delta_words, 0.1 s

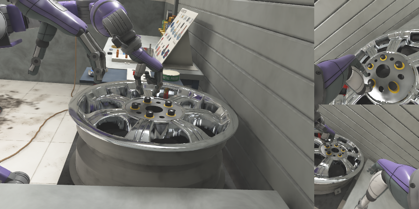R -154 154 508, 0 100 0, 100 0 9, 96, tips 15 -12 123, 21 106 124, 4 106 125, -13 107 122. L 2 293 833, 0 100 0, -100 0 -9, 13, tips 15 -27 124, 15 -67 126, 7 -43 72, -10 -40 65. Base. Camera 1197, 4 37 93, 99 -10 0

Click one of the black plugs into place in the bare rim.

L left 8 up 1 near 13 close 6t500496500i500504500m500499502r500500500
